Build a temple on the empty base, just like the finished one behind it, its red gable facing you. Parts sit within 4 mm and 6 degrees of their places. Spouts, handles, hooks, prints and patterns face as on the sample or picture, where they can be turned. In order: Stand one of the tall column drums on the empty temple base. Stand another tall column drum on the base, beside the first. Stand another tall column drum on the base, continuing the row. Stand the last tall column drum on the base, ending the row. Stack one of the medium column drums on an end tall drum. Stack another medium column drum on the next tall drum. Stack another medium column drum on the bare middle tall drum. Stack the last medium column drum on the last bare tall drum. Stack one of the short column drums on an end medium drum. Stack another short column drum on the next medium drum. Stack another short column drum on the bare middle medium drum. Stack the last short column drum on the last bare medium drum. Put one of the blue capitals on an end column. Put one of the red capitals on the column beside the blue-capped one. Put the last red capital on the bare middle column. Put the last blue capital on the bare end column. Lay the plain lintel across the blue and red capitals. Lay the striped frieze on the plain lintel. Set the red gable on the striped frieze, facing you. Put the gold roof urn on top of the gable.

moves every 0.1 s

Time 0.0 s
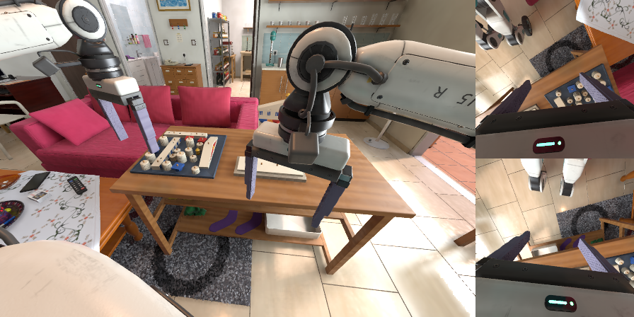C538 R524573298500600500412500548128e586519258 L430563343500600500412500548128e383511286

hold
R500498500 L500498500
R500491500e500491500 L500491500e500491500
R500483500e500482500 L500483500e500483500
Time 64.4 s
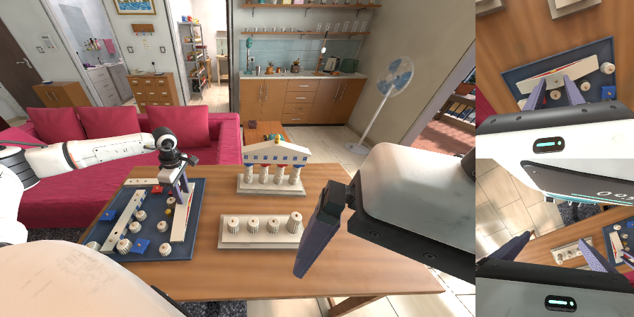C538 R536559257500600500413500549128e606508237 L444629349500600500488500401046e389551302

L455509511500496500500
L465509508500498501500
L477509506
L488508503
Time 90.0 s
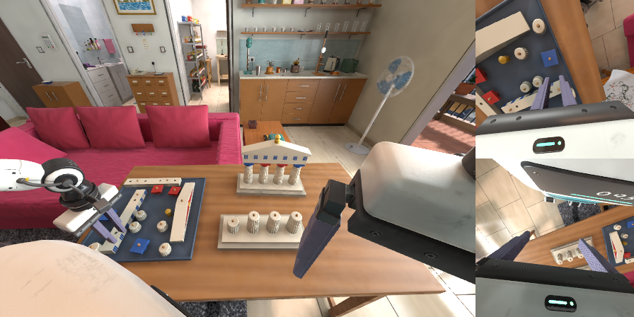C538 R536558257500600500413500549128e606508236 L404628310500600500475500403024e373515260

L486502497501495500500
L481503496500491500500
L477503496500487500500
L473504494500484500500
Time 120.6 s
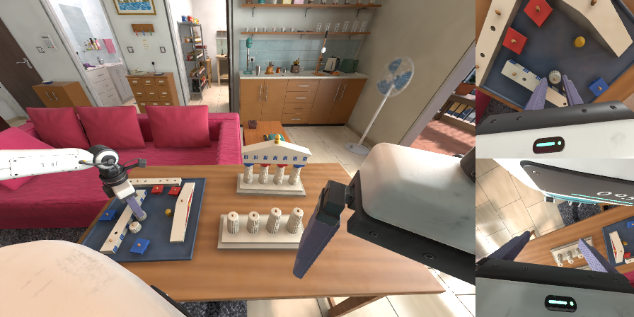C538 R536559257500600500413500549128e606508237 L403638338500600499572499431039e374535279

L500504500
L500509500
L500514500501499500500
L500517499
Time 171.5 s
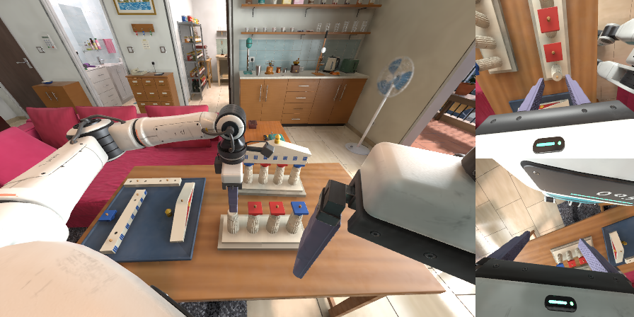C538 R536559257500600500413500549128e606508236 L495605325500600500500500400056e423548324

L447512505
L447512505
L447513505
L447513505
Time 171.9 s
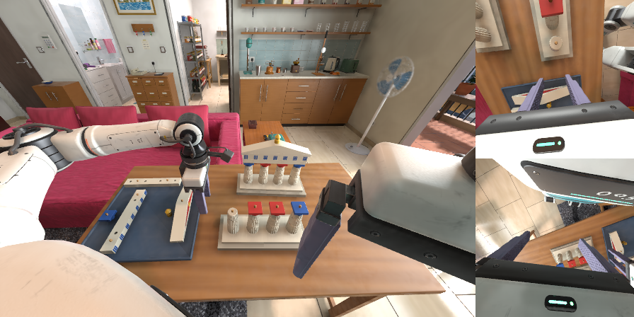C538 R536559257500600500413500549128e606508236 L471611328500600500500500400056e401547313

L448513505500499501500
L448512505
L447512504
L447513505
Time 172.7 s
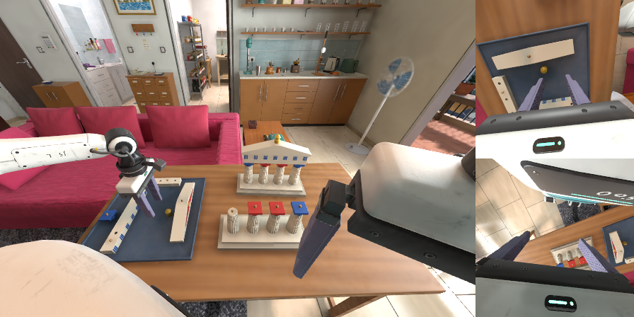C538 R536559257500600500413500549128e606508237 L425622332500600499501499400056e375536282

L447513505
L447512505
L447512504
L448512505
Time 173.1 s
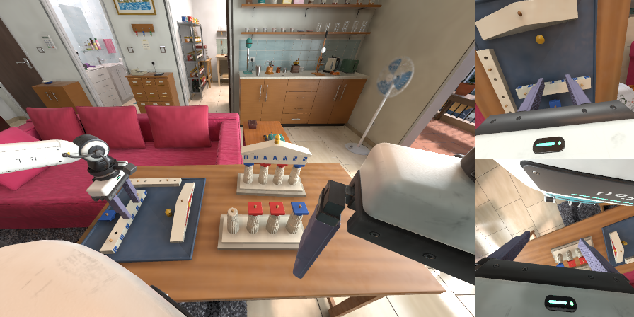C538 R536559257500600500413500549128e606508237 L401628334500600499502499400056e371533272

L448513505
L448513505500499501500e498501493
L449512505
L457511505
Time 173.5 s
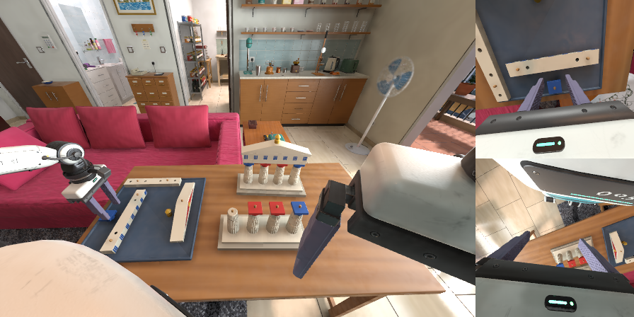C538 R536559257500600500413500549128e606508237 L379633336500600499503499400056e371533270

L467511503
L480510502
L492508501
hold
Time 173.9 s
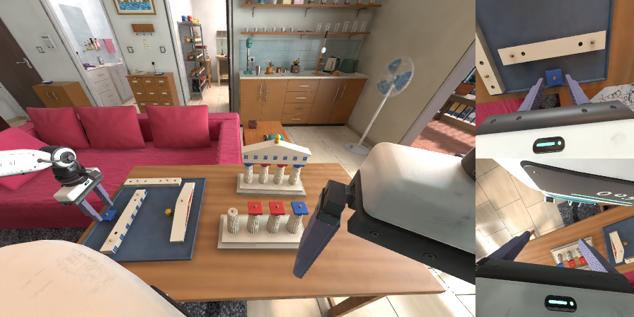C538 R536559257500600500413500549128e606508236 L371637337500600499503499400056e371533272

L500501500
hold
hold
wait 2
L500505500501500500500
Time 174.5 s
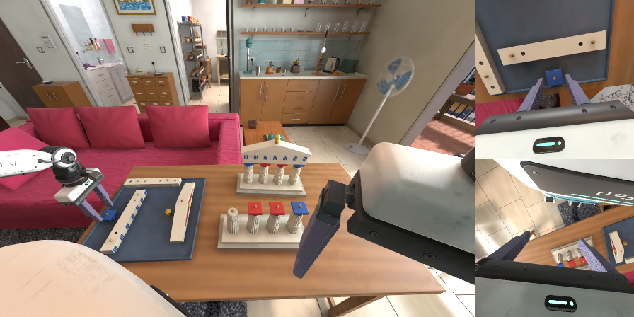C538 R536559257500600500413500549128e606508237 L371637337500600499503499400056e371533272

L501509500
L501514500
L501516500
L501514500
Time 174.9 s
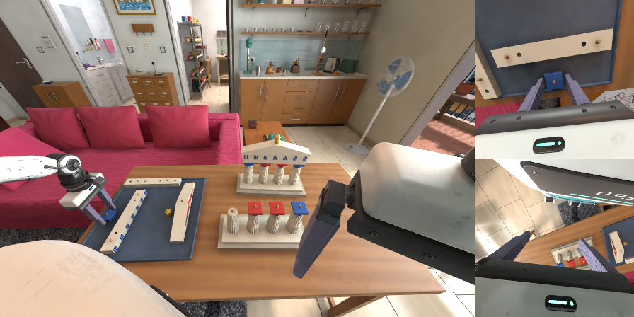C538 R536559257500600500413500549128e606508237 L372644337500600500503500400056e372534274

L500508501
L500503500
L500501500
L500500500500500500472
hold
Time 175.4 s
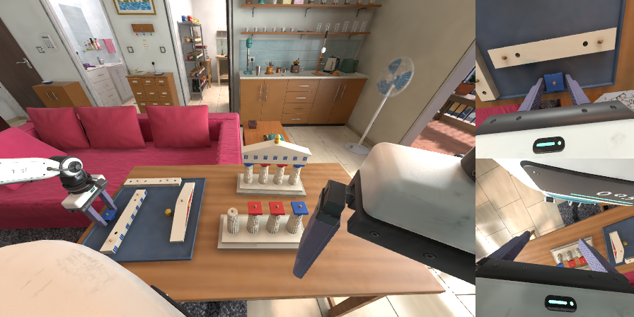C538 R536559257500600500413500549128e606508237 L372645337500600500503500400056e372535275

hold
hold
hold
hold
L500499500
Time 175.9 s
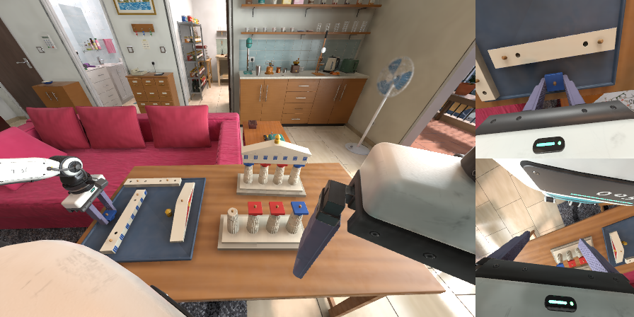C538 R536559257500600500413500549128e606508237 L372645337500600500503500400043e372535275

L501494500
L503487500
L514480498
L527475497e496496485
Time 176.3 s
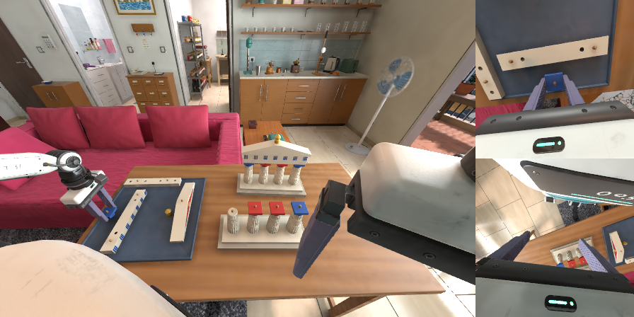C538 R536559257500600500413500549128e606508237 L376638336499600500503500400043e372533272

L539476495
L547480495
L551484494
L553486494
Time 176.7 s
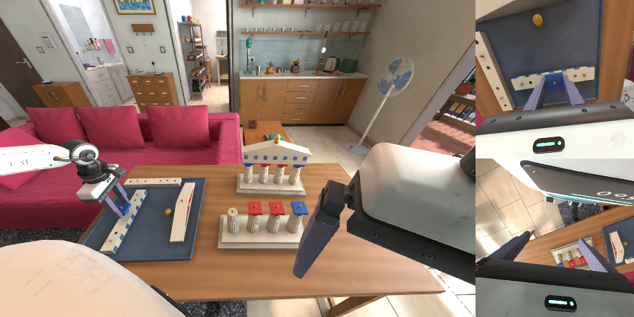C538 R536559257500600500413500549128e606508237 L397630334499600500503500400043e371532270

L553486494500501499500
L553486495
L553487495
L553487494
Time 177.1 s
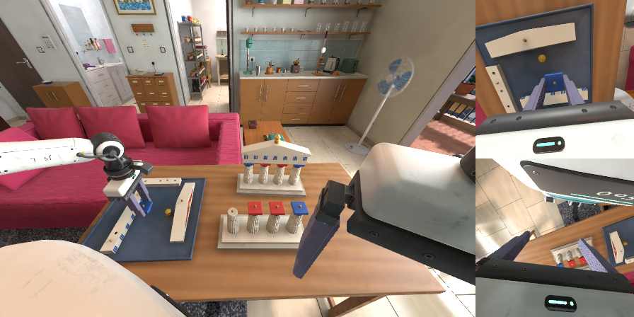C538 R536559257500600500413500549128e606508237 L420624332499600501502501400043e373534276

L553487494
L553487494500501500500
L553486495
L553486495
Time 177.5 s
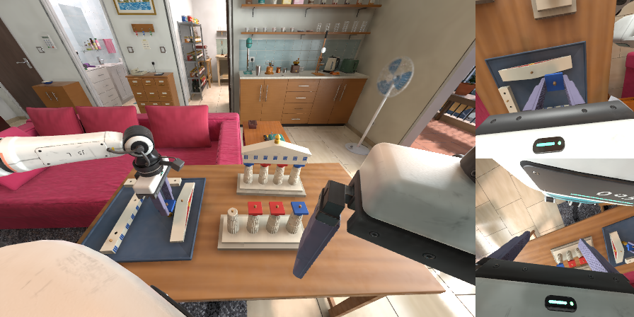C538 R536559257500600500413500549128e606508237 L444617329499600501501501400043e379540289

L553487494
L553487494500501499500e531512538
L553486494e537509538
L553486494e539507536
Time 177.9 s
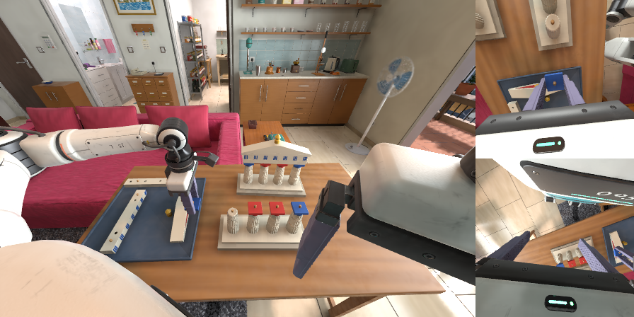C538 R536559257500600500413500549128e606508237 L467611326499600501500501400043e392546306

L553487494e544507534
L553487495e547504531
L549489495
L543492495
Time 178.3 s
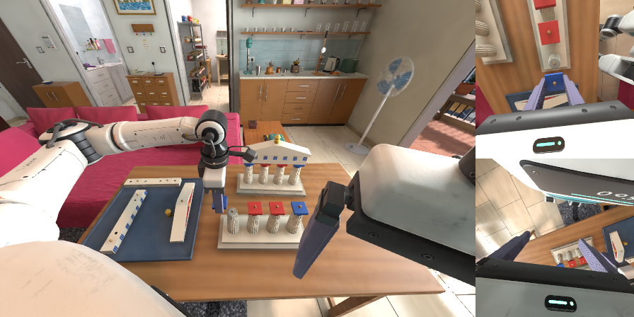C538 R536559257500600500413500549128e606508237 L489606324499600501500501400043e413548320

L532498496
L520504498
L508507499
L502506500
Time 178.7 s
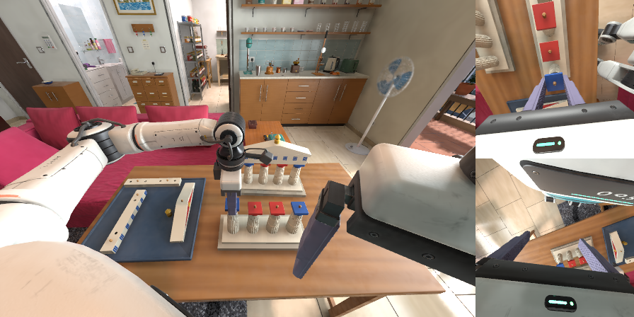C538 R536559257500600500413500549128e606508237 L497608323500600501500501400043e423549323

L500504500
hold
hold
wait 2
L500502500499501500500
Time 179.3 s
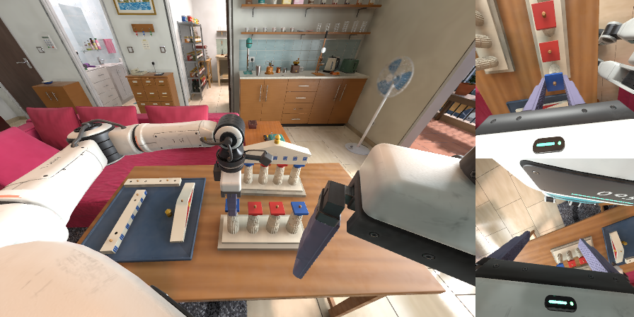C538 R536559257500600500413500549128e606508237 L497609323500600501500501400043e422550323

L500505500
L500507500
L500508500
L500507500
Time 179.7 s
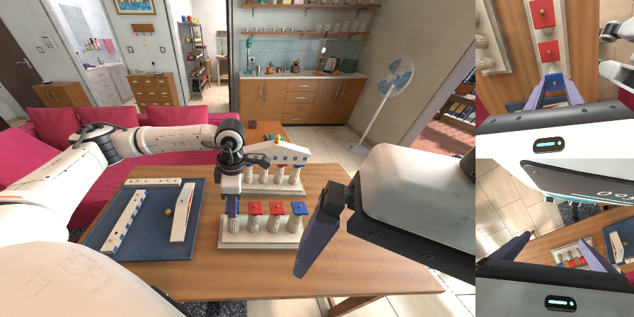C538 R536559257500600500413500549128e606508237 L497612323500600500499500400043e422551323

L500505500
L500503500
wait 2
L500500500500500500510
hold
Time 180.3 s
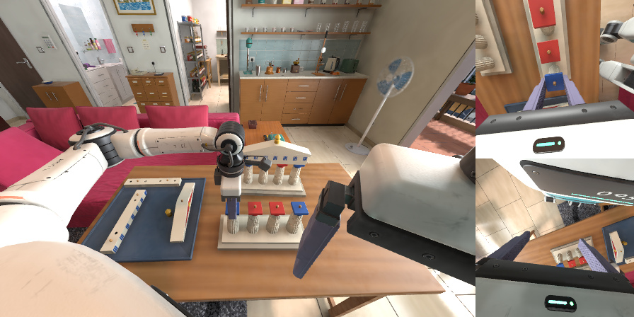C538 R536559257500600500413500549128e606508237 L497613323500600500499500400043e422552323

hold
hold
L500499500
L500493500
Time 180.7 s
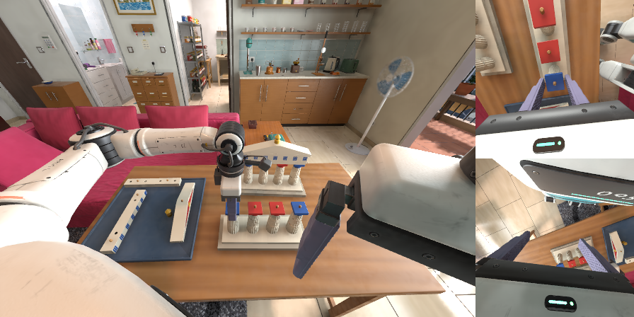C538 R536559257500600500413500549128e606508237 L497613323500600500499500400053e422552323

L500486500
L499477501
L496471502
L487475508
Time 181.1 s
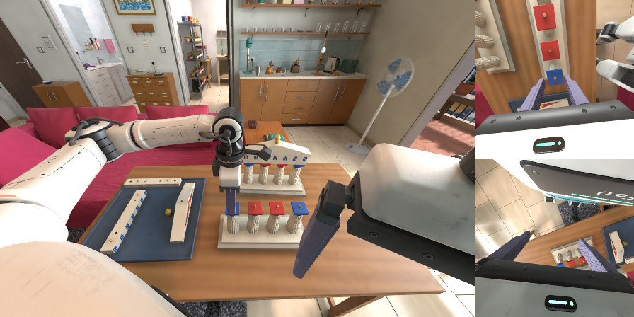C538 R536559257500600500413500549128e606508237 L496604324500600500499500400053e422548323

L476486514
L466498521
L458508526500500501500
L455514527500500502500
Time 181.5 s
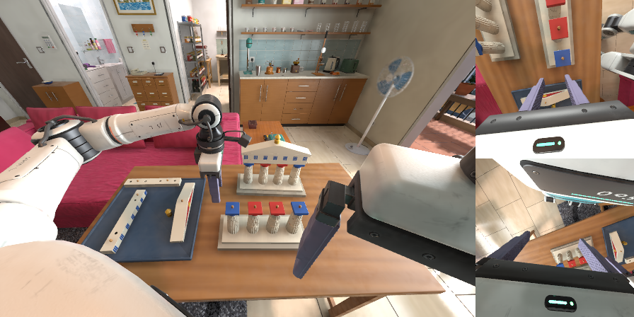C538 R536559257500600500413500549128e606508237 L482602332500600500499500400053e410546318

L455517528500499502500
L455518527500499502500
L454518527500500502500
L454518527501500503500
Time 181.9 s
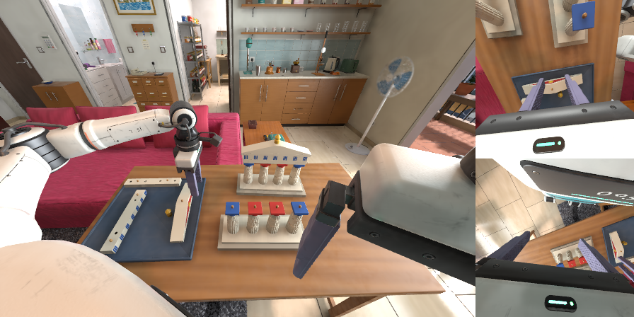C538 R536559257500600500413500549128e606508237 L462609344497600499500499400053e397547310

L455518528501499503500
L455518528
L455518527500499502500
L455517527501499503500
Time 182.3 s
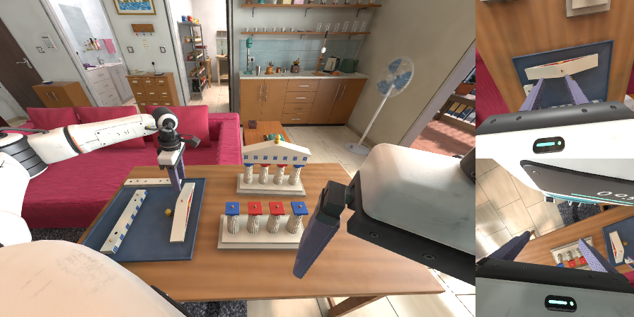C538 R536559257500600500413500549128e606508237 L442617357494600499501499400053e392547305

L455517527
L455518527500500502500e498499498
L455517528500499503500e503500503
L456517528
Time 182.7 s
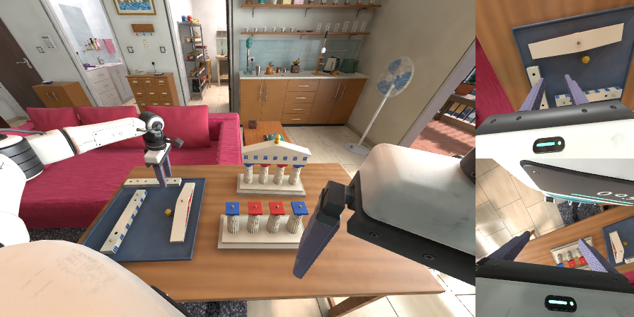C538 R536559257500600500413500549128e606508237 L422625369491600499502499400053e391547305

L456518527501500502500
L457517527501500502500
L459517526
L468516521
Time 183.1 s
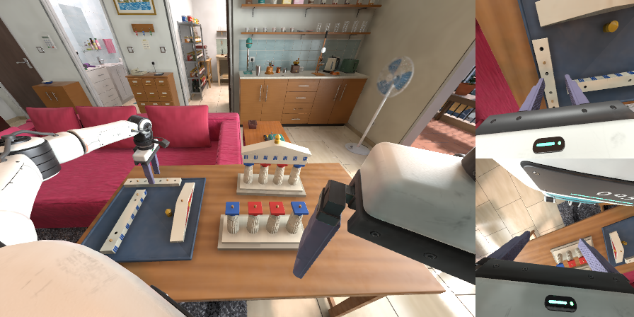C538 R536559257500600500413500549128e606508237 L402633380489599499503499400053e396550309

L478514515
L490510509501500501500
L498506503
L500503501
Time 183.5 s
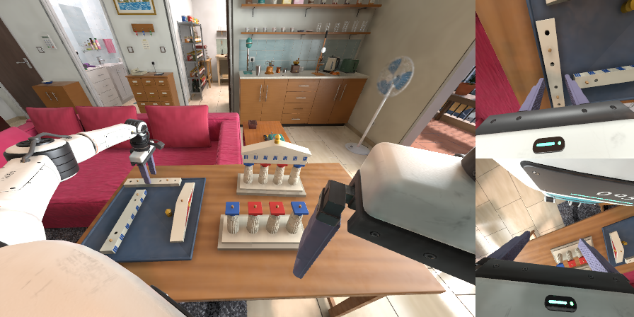C538 R536559257500600500413500549128e606508236 L396637384488599499503500400053e400553312

hold
hold
hold
hold
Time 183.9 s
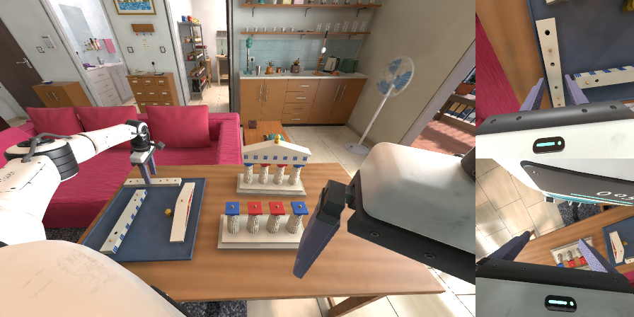C538 R536559257500600500413500549128e606508237 L396638384488599500503500400053e400553312

L501504500
L501508500
L501513500
L501515500
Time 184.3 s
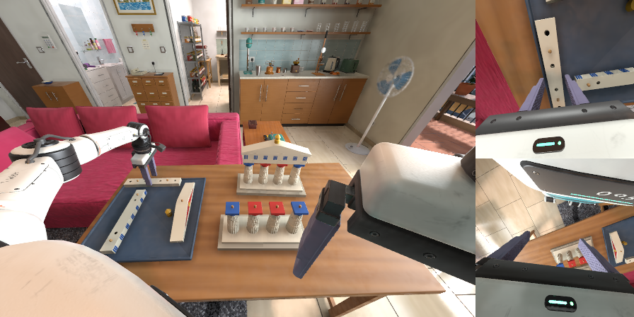C538 R536559257500600500413500549128e606508237 L396641384488599499503500400053e402554312

L501511500
L500507500
hold
hold
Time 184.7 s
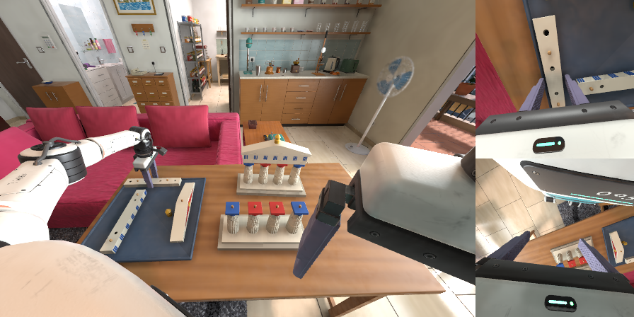C538 R536559257500600500413500549128e606508237 L396645384488599500503500400053e403556313

L500500500500500500471
hold
hold
hold
hold
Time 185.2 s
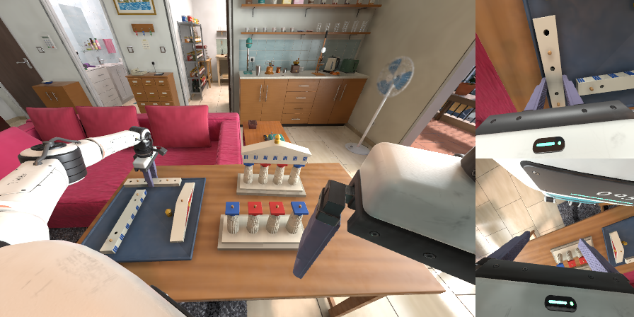C538 R536559257500600500413500549128e606508237 L396645384488599500503500400040e403556313

hold
L500499500
L501494500
L502487499
L508477496
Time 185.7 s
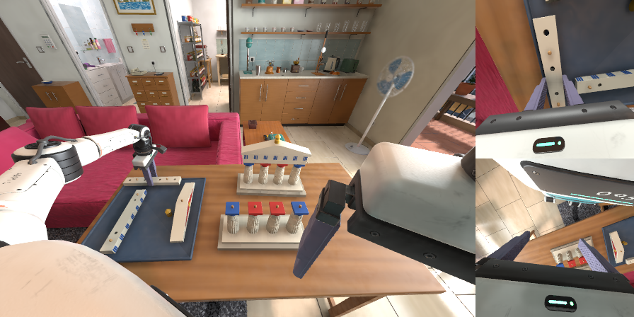C538 R536559257500600500413500549128e606508236 L397641384488599500503500400040e402555312

L517469492
L528468487
L538473482
L544479479
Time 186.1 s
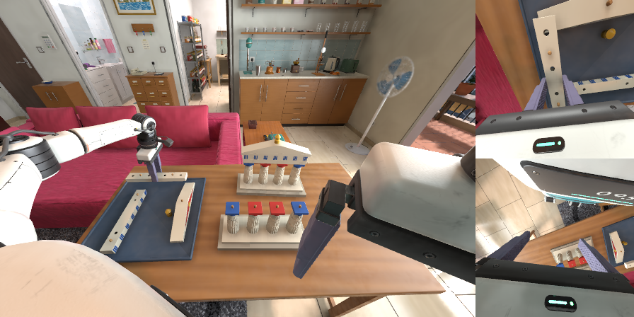C538 R536559257500600500413500549128e606508237 L411629377487599500503500400040e395549308

L546483478
L546485478
L547487478
L548487477e506496506
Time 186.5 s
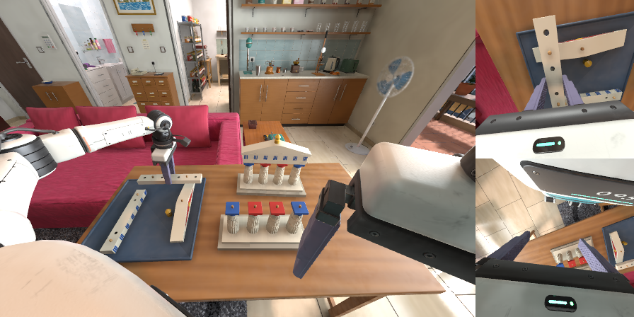C538 R536559257500600500413500549128e606508237 L431623368488599500503500400040e394548307

L548487477
L547487478500501499500
L547487478
L547486478
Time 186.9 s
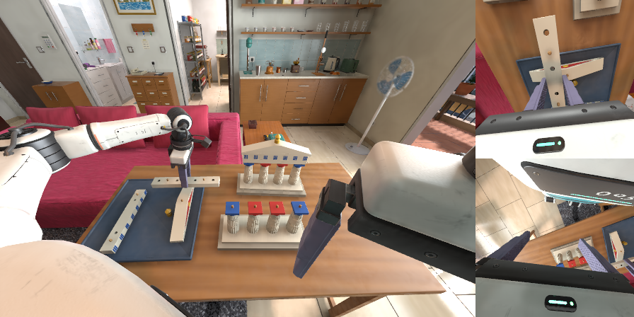C538 R536558257500600500413500549128e606508236 L452617358488599500502501400040e399547311

L547487478
L547487478
L547486478
L546486477499501500500
